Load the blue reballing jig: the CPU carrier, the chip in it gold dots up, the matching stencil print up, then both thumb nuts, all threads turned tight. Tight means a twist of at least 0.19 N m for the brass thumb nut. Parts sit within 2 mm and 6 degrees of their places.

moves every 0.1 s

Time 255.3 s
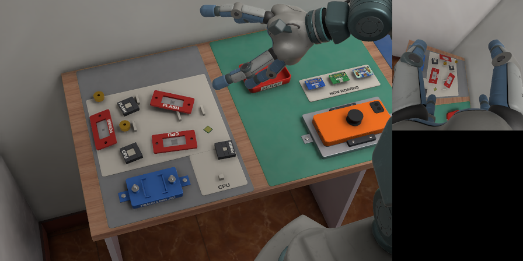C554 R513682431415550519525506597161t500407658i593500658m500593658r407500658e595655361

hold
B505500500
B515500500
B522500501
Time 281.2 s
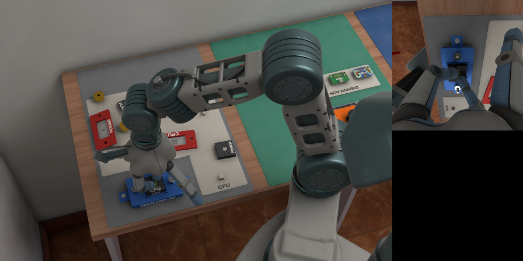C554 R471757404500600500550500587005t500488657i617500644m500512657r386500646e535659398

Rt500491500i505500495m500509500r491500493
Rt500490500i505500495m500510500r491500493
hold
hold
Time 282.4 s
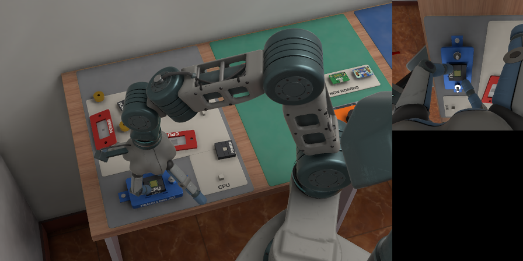C554 R471756404500600500550500587037t500472657i624500638m500527657r376500638e535659398

R504489508501495508500
R506489511503492511500
R506490513504490513500
R507492517505489514500
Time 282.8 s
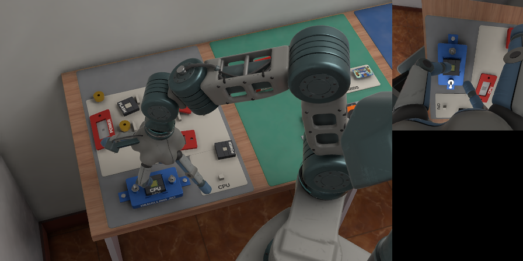C554 R472752408485599503540503592043t500469657i624500638m500531657r376500638e547657397

R509494521507488514500
R511496530509484509500
R513498537510481502500
R512502537507482494500
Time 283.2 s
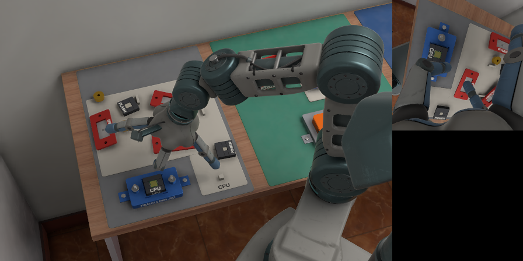C554 R476750421470595509517496598043t500469657i624500638m500531657r376500638e557655396

R510505532504484489500
R507507525501486486500
R505507519498489485500
R503508514496491486500
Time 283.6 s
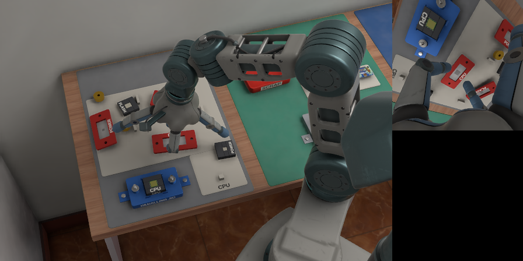C554 R481752432487599506495494600043t500469657i624500638m500531657r376500638e549657401

R502509511496492489500
R502511508497495492500
R501511505498498495500
R500509503
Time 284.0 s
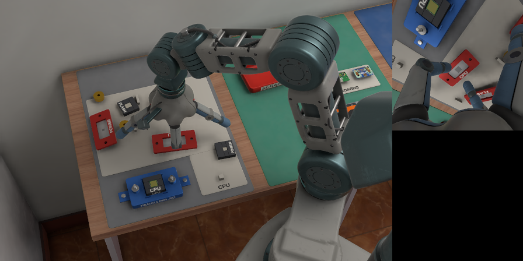C554 R482757436499600500486500599043t500469657i624500638m500531657r376500638e540660406

R500505501500500499500
hold
hold
hold
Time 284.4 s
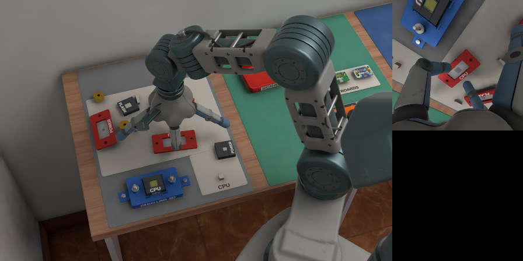C554 R482758436500600500486500599043t500469657i624500638m500531657r376500638e539660407

R500503500
R499506500
R499508501
R500508501
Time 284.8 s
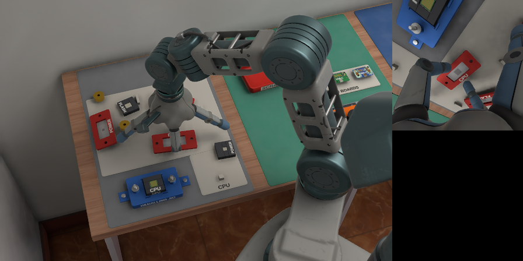C554 R481760436500600500486500599043t500469657i624500638m500531657r376500638e538660407

R500507500
R500505500
R500503500
R500501500
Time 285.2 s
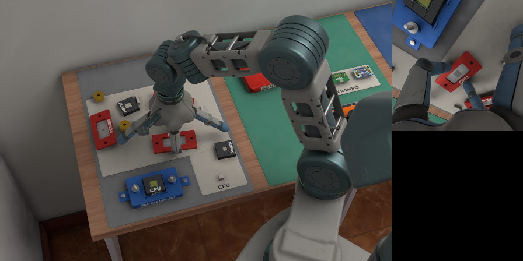C554 R481762436500600500486500599043t500469657i624500638m500531657r376500638e537661408

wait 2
Rt500504500m500496500
R500500500500499500500
Rt500504500m500496500
Rt500504500m500496500
